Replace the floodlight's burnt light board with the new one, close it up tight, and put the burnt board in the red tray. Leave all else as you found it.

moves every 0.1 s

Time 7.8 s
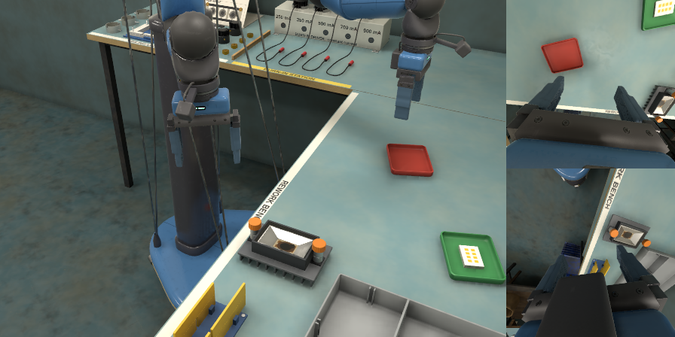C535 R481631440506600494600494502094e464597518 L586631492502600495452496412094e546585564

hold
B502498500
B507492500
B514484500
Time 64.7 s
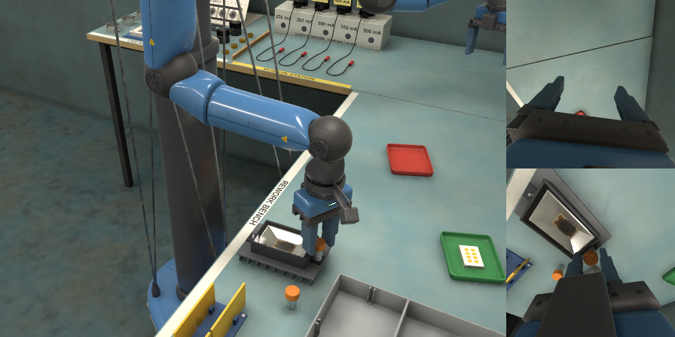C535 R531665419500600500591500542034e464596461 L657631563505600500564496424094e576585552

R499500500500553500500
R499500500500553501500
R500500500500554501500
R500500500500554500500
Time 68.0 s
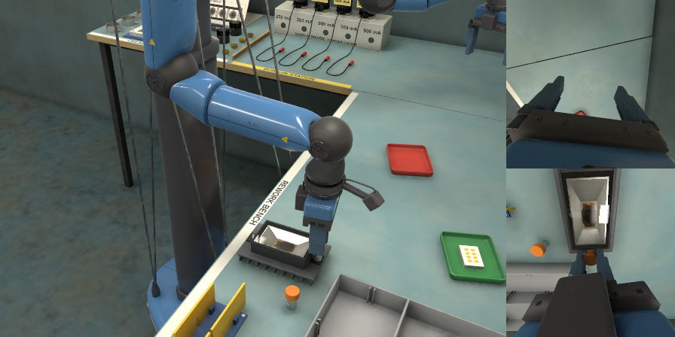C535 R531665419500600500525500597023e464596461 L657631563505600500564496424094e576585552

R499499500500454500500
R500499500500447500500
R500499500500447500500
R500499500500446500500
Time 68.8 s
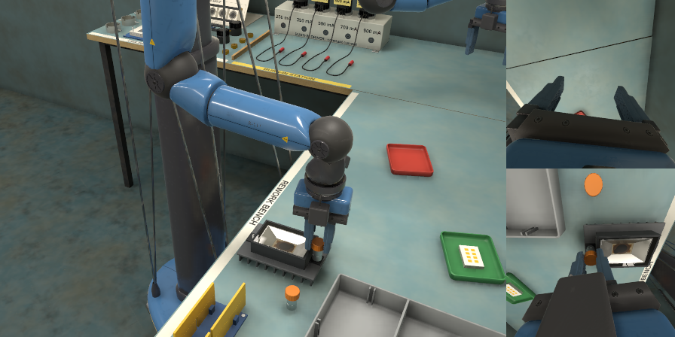C535 R531665419500600500402500520023e464596461 L657631563505600500564496424094e576585552

R500499501500446500500
R500499500500446500500
R499499500501447500500
R499499500501446500500
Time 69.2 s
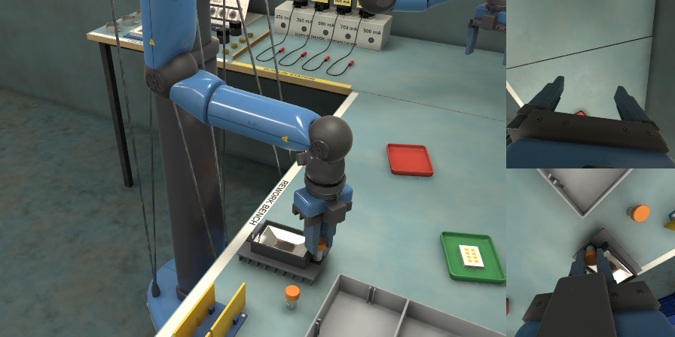C535 R531665419500600500419500442023e464596461 L657631563505600500565496424094e576585552

R499499500500446500500
R500500500500446500500
R500499500501446500500
R500499500501446500500
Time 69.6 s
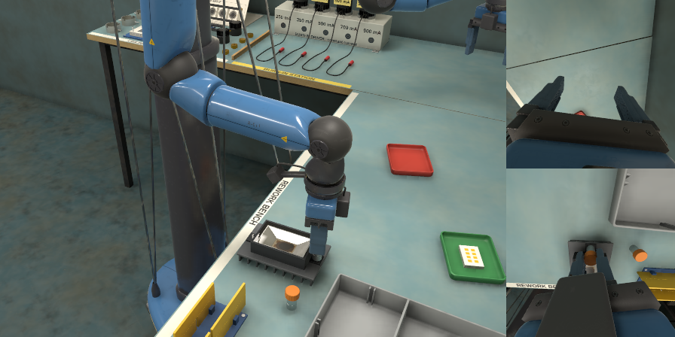C535 R531665419500600500489500401023e464596461 L657631563505600500564496424094e576585552

R500499500500447500500
R500500500500447500500
R500499500501446500500
R500499500501446500500
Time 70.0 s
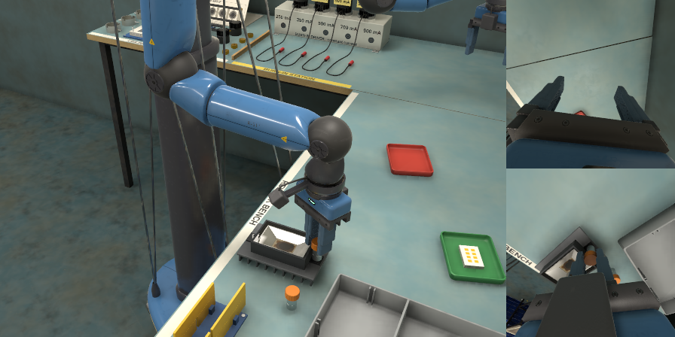C535 R531665419500600500565500424023e464596461 L657631563505600500564496424094e576585552

R500499501500446501500
R500499501500447501500
R499499500501447500500
R499499500500446500500
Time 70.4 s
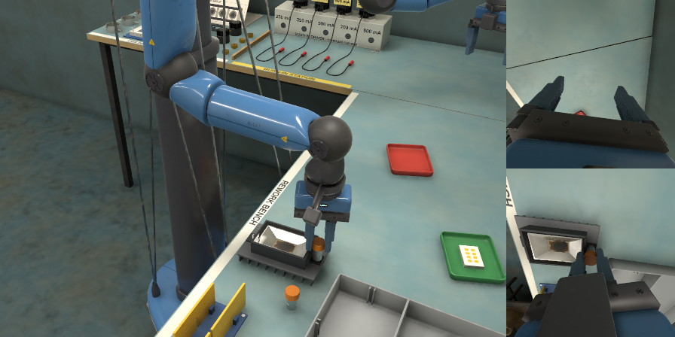C535 R531665419500600500600500496023e464596461 L657631563505600500564496424094e576585552

R499499500500446501500
R499499500500446501500
R499499500500450500511
R500499500500467500500
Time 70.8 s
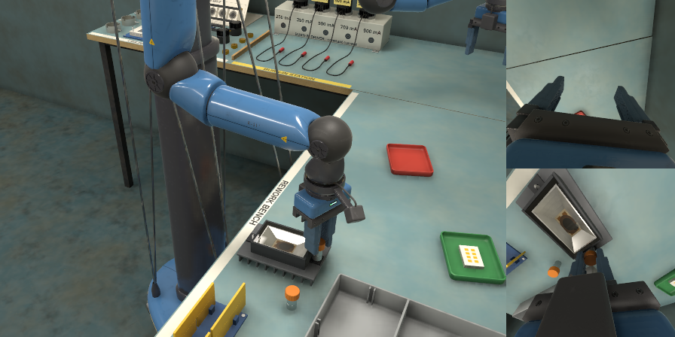C535 R531665419500600500575500566023e464596461 L657631563505600500564496424094e576585552

R500500500500487501500
R500500500500497500500
hold
R499499500500500500500
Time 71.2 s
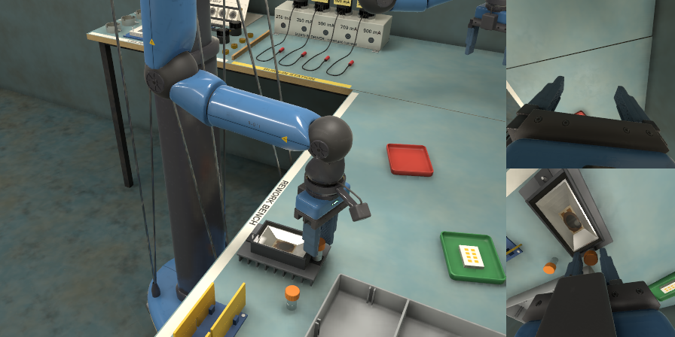C535 R531665419500600500571500570034e464596461 L657631563505600500564496424094e576585552

hold
R500500500
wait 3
R500500500500523500500
R500500500500546500500
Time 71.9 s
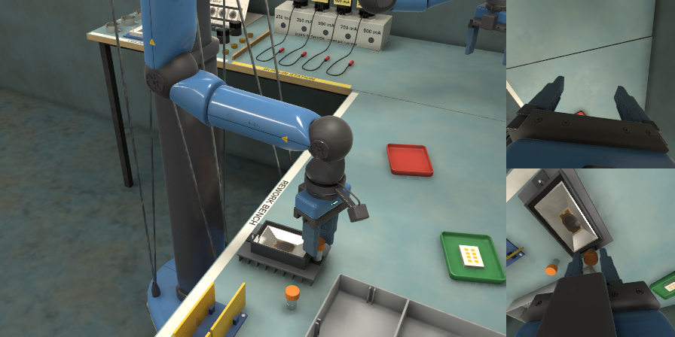C535 R531665419500600500580500560034e464596461 L657631563505600500564496424094e576585552

R500499500500553500500
R500499500500554500500
R499500500500554500500
R499500500500553500500
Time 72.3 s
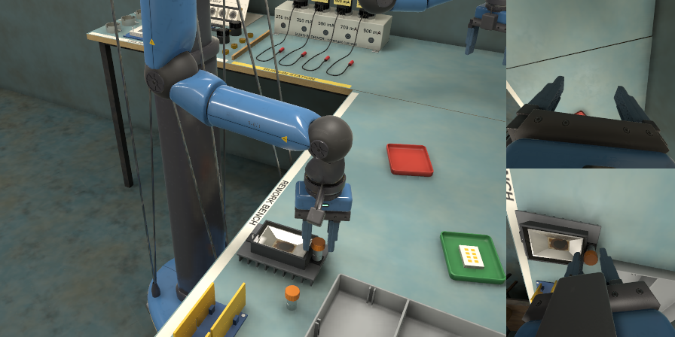C535 R531665419500600500598500482034e464596461 L657631563505600500564496424094e576585552

R500500500500553500500
R500500500500554501500
R500500500500554501500
R500500500500554500500
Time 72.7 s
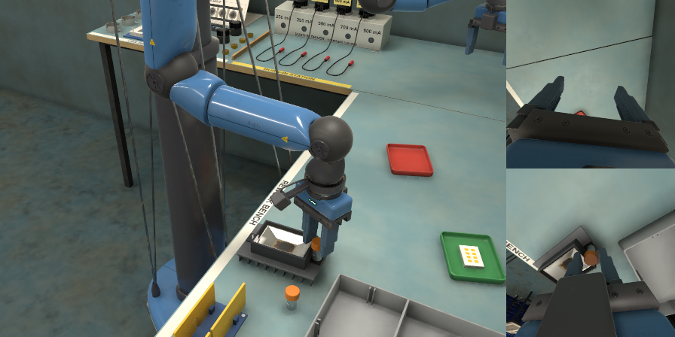C535 R531665419500600500553500415034e464596461 L657631563505600500564496424094e576585552

R500500500500553500500
R500499500500553500500
R500499500500554500500
R500500500500554500500
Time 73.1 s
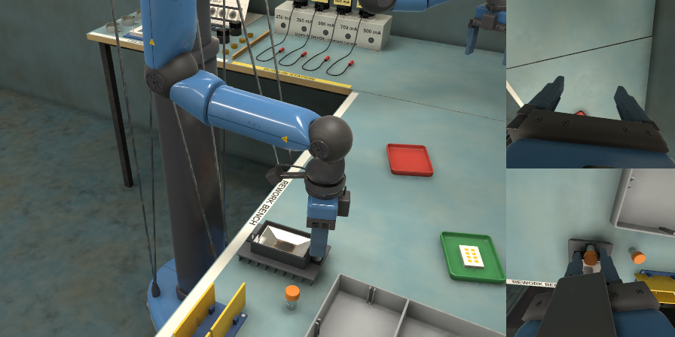C535 R531665419500600500474500403034e464596461 L657631563505600500564496424094e576585552

R500500500500553500500
R500500500500553500500
R500500500500553500500
R499500500500554500500
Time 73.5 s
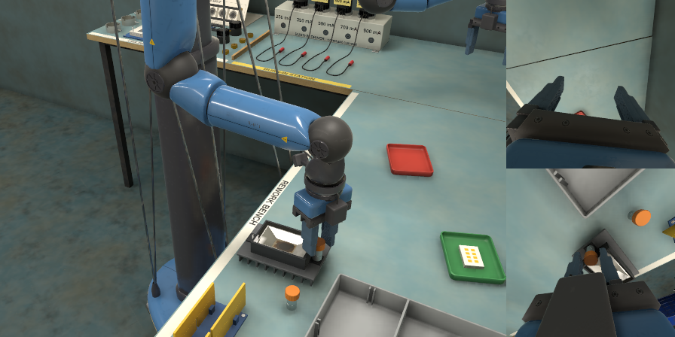C535 R531665419500600500412500453034e464596461 L657631563505600500564496424094e576585552

R499499500500554500500
R500499500500553500500
R500500500500553500500
R500500500500554500500
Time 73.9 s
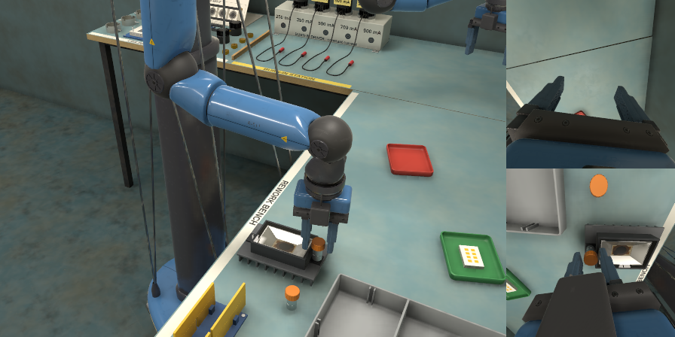C535 R531665419500600500405500533034e464596461 L657631563505600500564496424094e576585552

R500500500500554500500
R500500500500554500500
R500500500500553500500
R500499500500554500500
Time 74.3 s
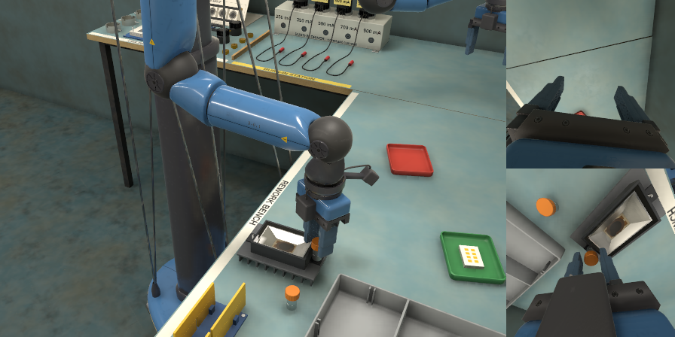C535 R531665419500600500460500592034e464596461 L657631563505600500564496424094e576585552

R500499500500554500500
R500500500500550500466
R500500500500532500500
R500500500500513500500
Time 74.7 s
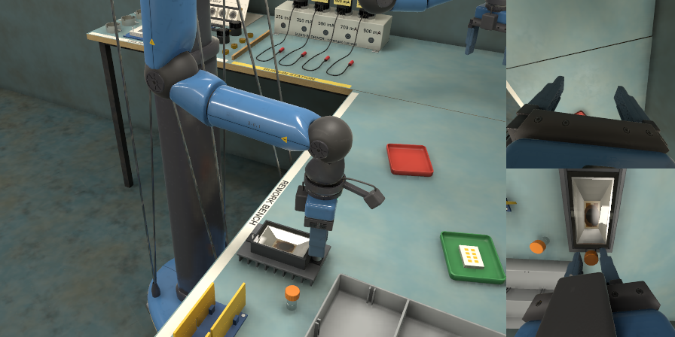C535 R531665419500600500527500596032e464596461 L657631563505600500564496424094e576585552

R500500500500504500500
hold
hold
hold
hold
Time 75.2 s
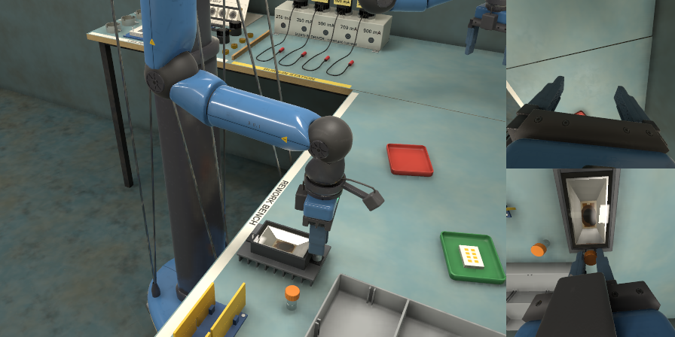C535 R531665419500600500531500595023e464596461 L657631563505600500564496424094e576585552

R500500500500477500500
R500500500500454500500
R500500500500447500500
R500500500500446500500
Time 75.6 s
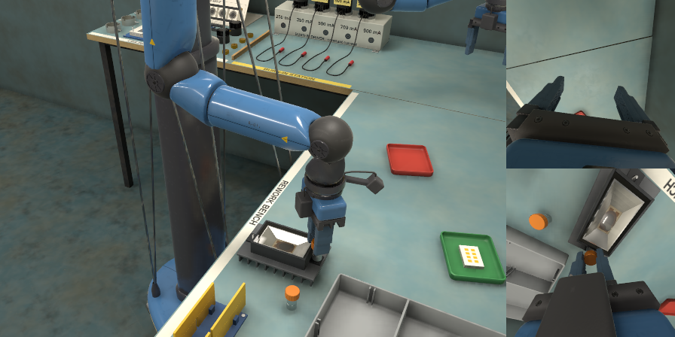C535 R531665419500600500466500594023e464596461 L657631563505600500564496424094e576585552

R500500500500446500500
R500500500500446500500
R500500500500446500500
R500500500500447500500
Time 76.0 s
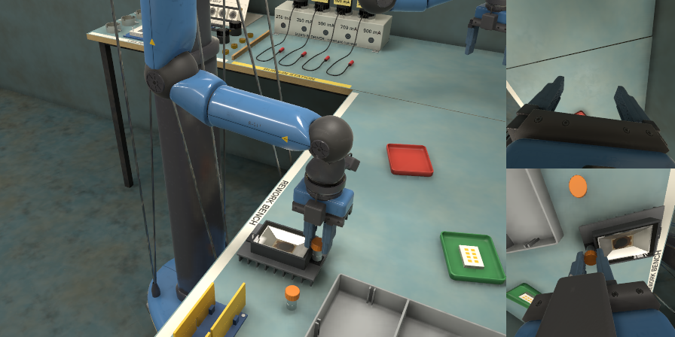C535 R531665419500600500408500539023e464596461 L657631563505600500564496424094e576585552

R500500500500447500500
R500500500500446499500
R500500500500446500500
R500500500500446500500
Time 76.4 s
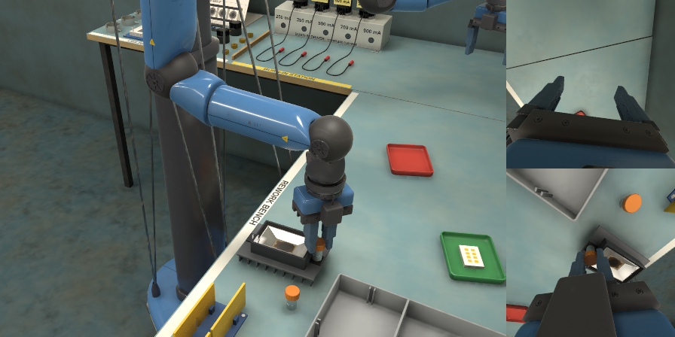C535 R531665419500600500409500459023e464596461 L657631563505600500564496424094e576585552

R500500500501446500500
R499500500500447500500
R499500500500447500500
R500500500501446500500
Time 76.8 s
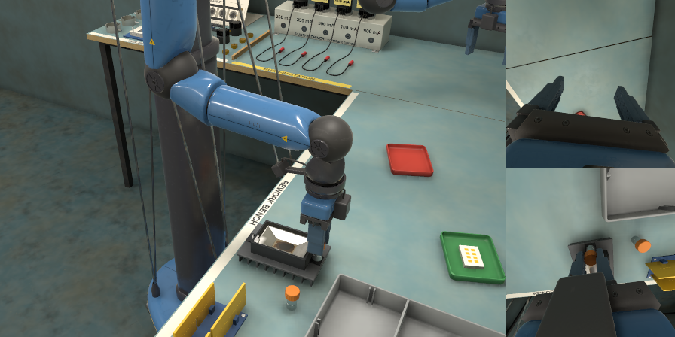C535 R531665419500600500468500405023e464596461 L657631563505600500565496424094e576585552

R500500500501446500500
R500500500500446500500
R500500500500446500500
R500500500501447500500
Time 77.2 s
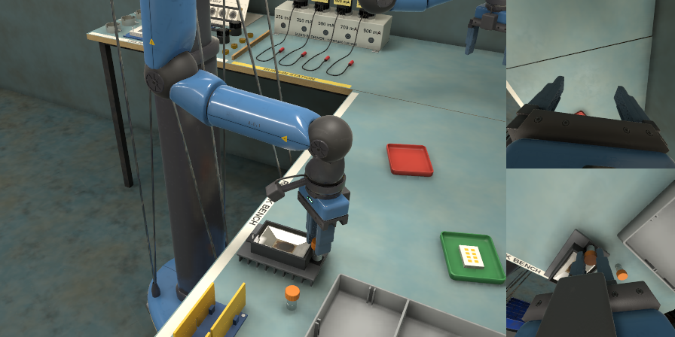C535 R531665419500600500539500408023e464596461 L657631563505600500564496424094e576585552

R500500500500447500500
R499500501500446500500
R499500501501446500500
R499500500500446500500
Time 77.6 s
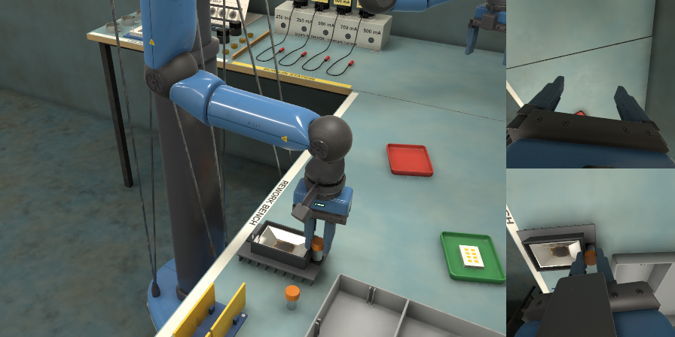C535 R531665419500600500597500475023e464596461 L657631563505600500565496424094e576585552

R499500500500446500500
R499500500500446501500
R500500500500447500500
R500500500500450500511
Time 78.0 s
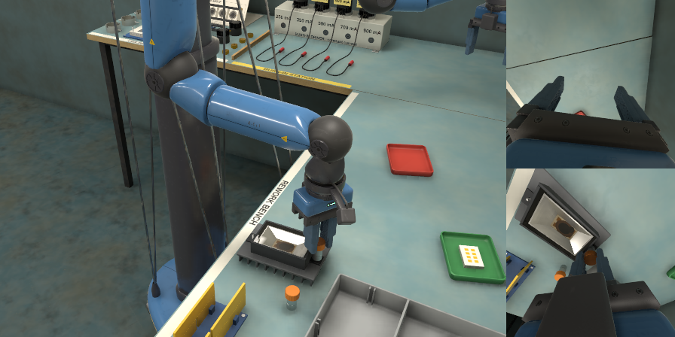C535 R531665419500600500584500554023e464596461 L657631563505600500564496424094e576585552

R499500500500467500500
R499500500500487500500
R499500500500497501500
hold
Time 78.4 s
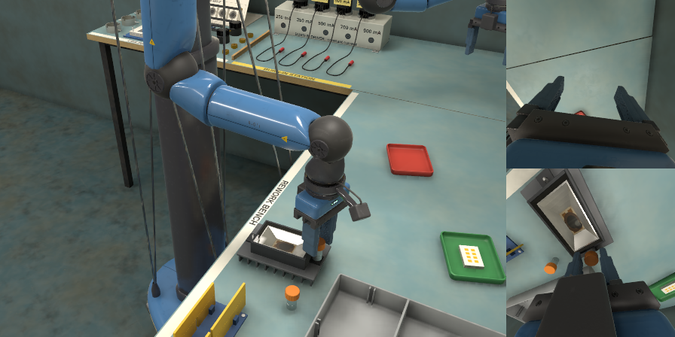C535 R531665419499600500571500570034e464596461 L657631563505600500564496424094e576585552

hold
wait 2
R501499500500523499500
R500499500500546500500
R499500500500553500500
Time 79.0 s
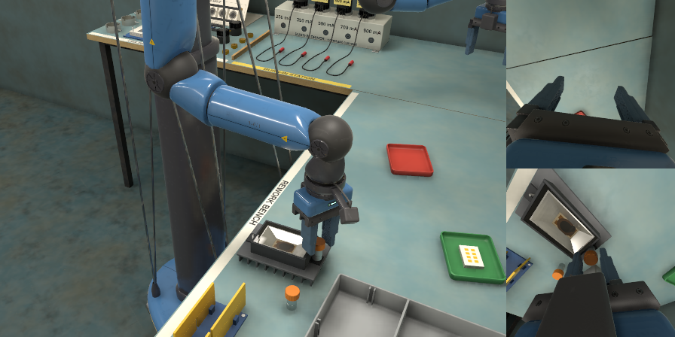C535 R531665419500600500591500542034e464596461 L657631563505600500564496424094e576585552

R500500500499553500500
R500500500500553500500
R500500500500554500500
R500500500500554500500
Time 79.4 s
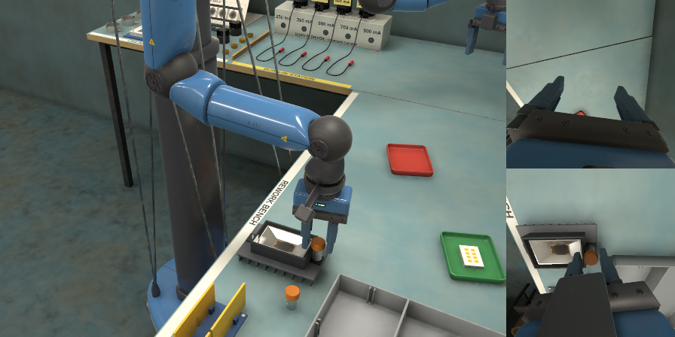C535 R531665419500600500593500462034e464596461 L657631563505600500564496424094e576585552

R500500500500554500500
R499500500500554500500
R499500500500553500500
R500499500500553500500
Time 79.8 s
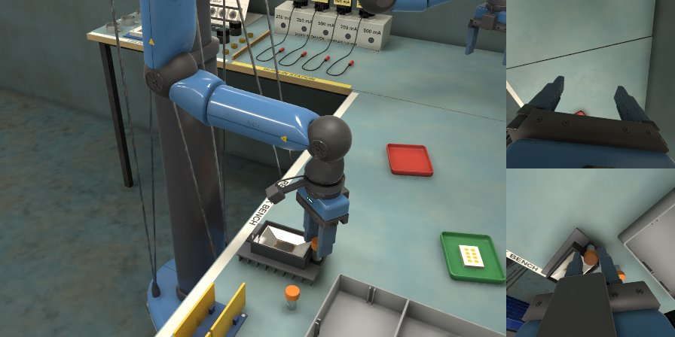C535 R531665419500600500535500406034e464596461 L657631563505600500564496424094e576585552

R500499500500554500500
R500500500500554500500
R500500500500553500500
R500500500500553500500
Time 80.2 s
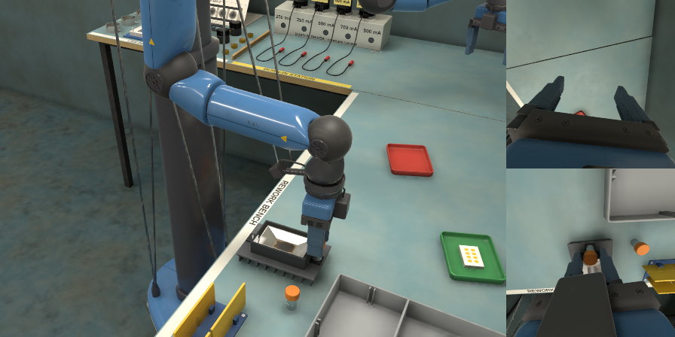C535 R531665419500600500455500411034e464596461 L657631563505600500564496424094e576585552

R500500500500554500500
R500500500500554500500
R500500500500554500500
R500500500500553500500
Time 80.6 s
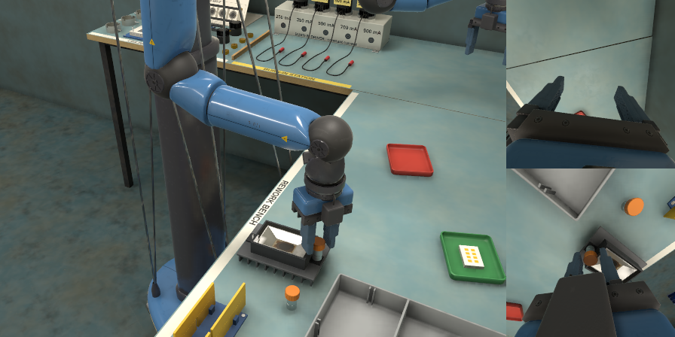C535 R531665419500600500404500473034e464596461 L657631563505600500564496424094e576585552

R500499500500553500500
R500499500500553500500
R500500500500554499500
R499500500500554499500
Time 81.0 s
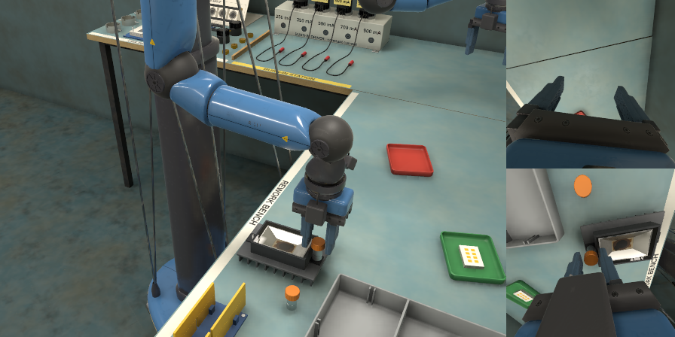C535 R531665419500600500414500552034e464596461 L657631563505600500564496424094e576585552

R499500501500553500500
R500500501500553500500
R500500500500553500500
R500500500500554500500
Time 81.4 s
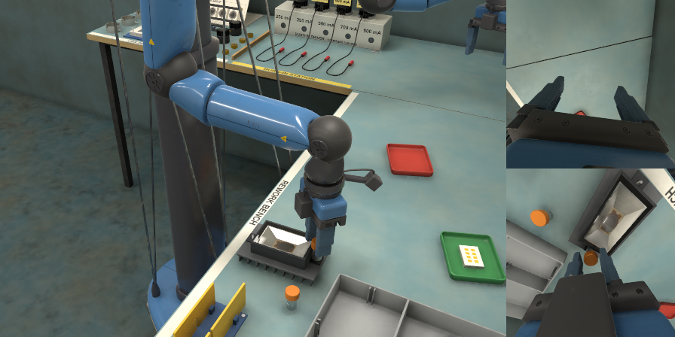C535 R531665419500600500479500598034e464596461 L657631563505600500564496424094e576585552

R500500500500551500466
R500499500500533500500
R500499500500513500500
hold
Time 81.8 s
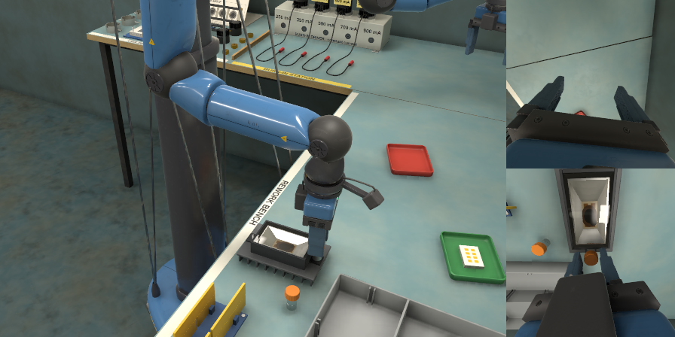C535 R531665419500600500530500595034e464596461 L657631563505600500564496424094e576585552

hold
R500500500500500500500
hold
hold
hold
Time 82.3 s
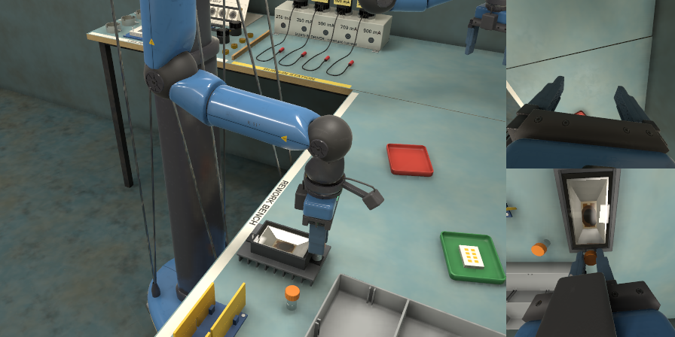C535 R531665419500600500530500595023e464596461 L657631563505600500564496424094e576585552

R500500500500478500500
R500500500500456500500
R500500500500449500500
R500500500500449500500
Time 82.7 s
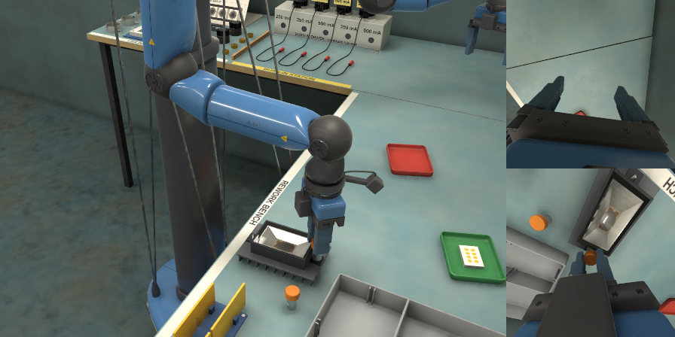C535 R531665419500600500468500595023e464596461 L657631563505600500564496424094e576585552

R500500500500449500500
R500500500500448500500
R499500500500448500500
R499500500500448500500
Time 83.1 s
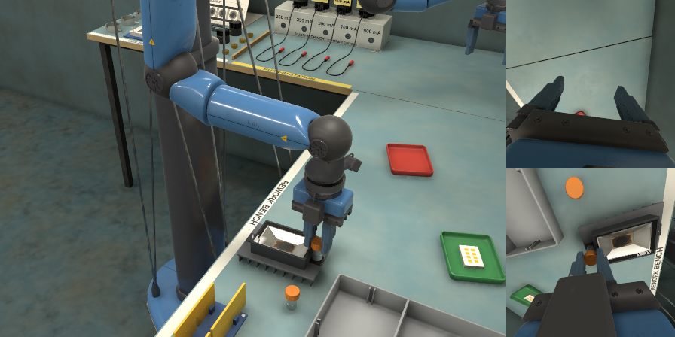C535 R531665419500600500410500544023e464596461 L657631563505600500565496424094e576585552

R499500500500449500500
R500500500500449500500
R500500501500448500500
R499500501500448500500
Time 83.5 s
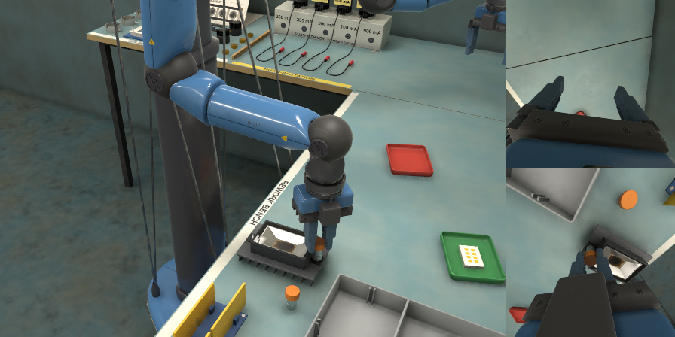C535 R531665419500600500406500467023e464596461 L657631563505600500564496424094e576585552

R499500500500449500500
R499500500500449500500
R500500500500448500500
R500500500500448500500
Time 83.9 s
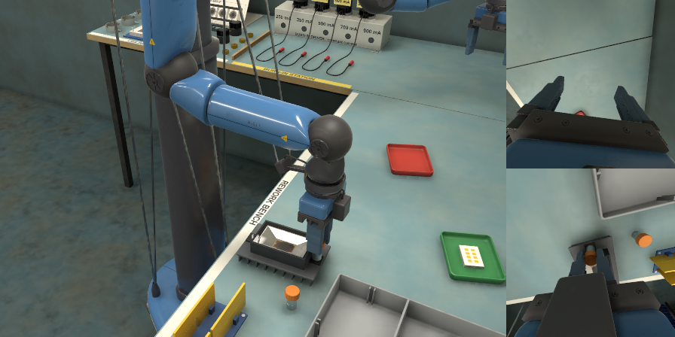C535 R531665419500600500457500410023e464596461 L657631563505600500564496424094e576585552

R499500500500448500500
R499500500500449500500
R500500500500449500500
R500500500500448500500
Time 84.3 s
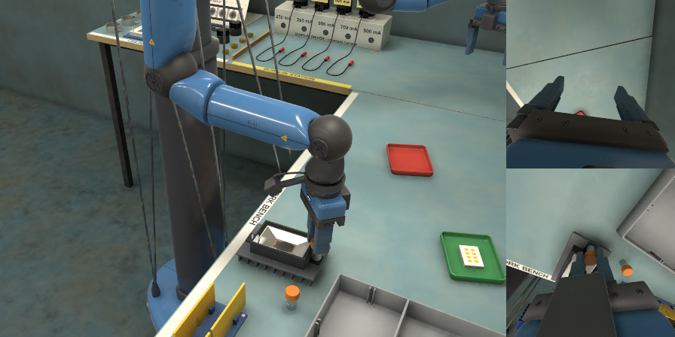C535 R531665419500600500534500406023e464596461 L657631563505600500564496424094e576585552

R500500500500448500500
R500500500500452500500
R500498500500470500500
R500495500500490500500
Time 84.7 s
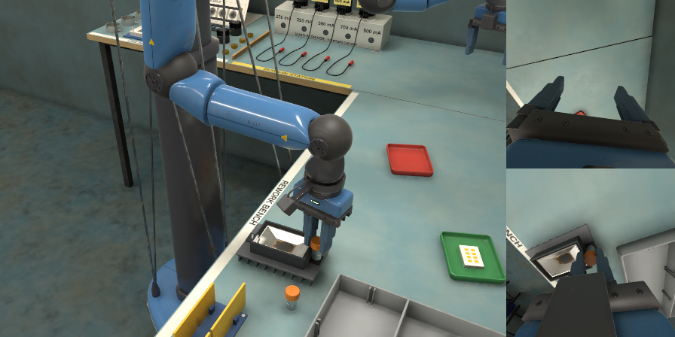C535 R531664419500600500579500439023e464596461 L657631563505600500564496424094e576585552

R500491500
R500488500
R499487500
R500487500
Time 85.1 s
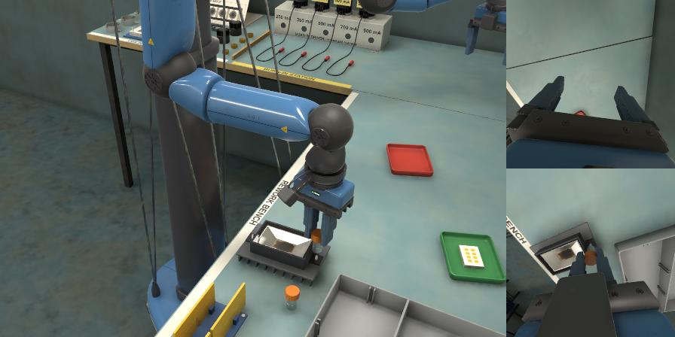C535 R531659419500600500579500439023e463596461 L657631563505600500564496424094e576585552

R500492500
hold
hold
R510498504500506500500
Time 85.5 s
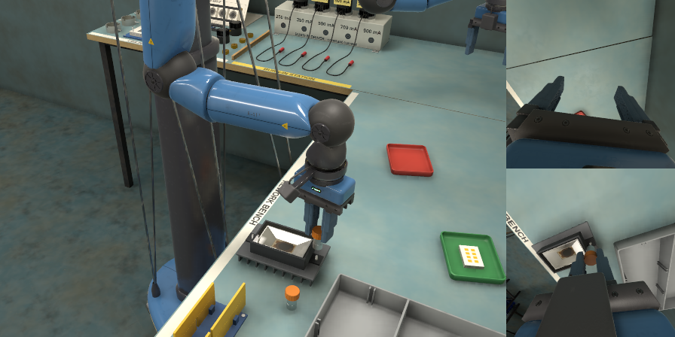C535 R532658420500600500578500438023e463596461 L657631563505600500564496424094e576585552

R522498509500512500500
R531501512500514500500
R537505513500516500500
R540507514501517500500
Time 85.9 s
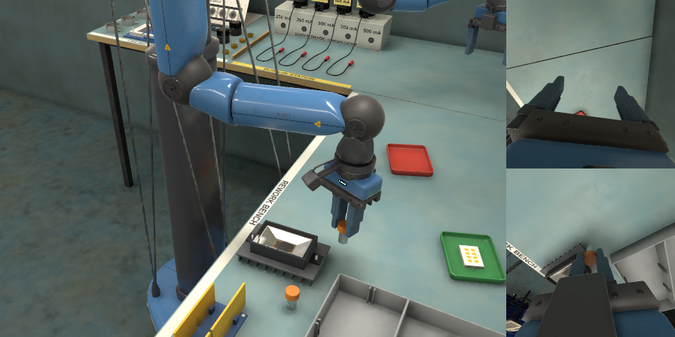C535 R546659425499600500562500421023e471597456 L657631563505600500564496424094e576585552

R540507515501517499500
R539507515500517499500
R538508515500517500500
R534511514500516500500
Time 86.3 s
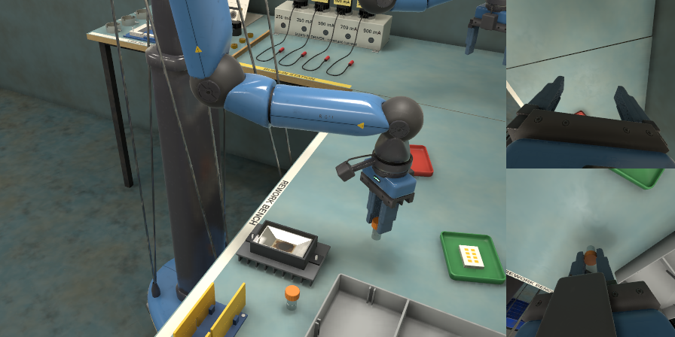C535 R563663431499600500539500408023e485596452 L657631563505600500564496424094e576586552

R528513511500516499500
R517517506500513499500
R506518502500509499500
R500514501
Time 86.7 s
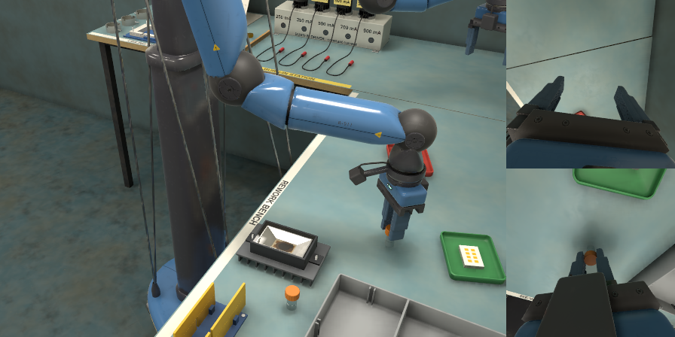C535 R570671434500600500523500403023e494594451 L657631563505600500564496424094e576586552

R499508500500501500522
R500503500
R500501500
hold
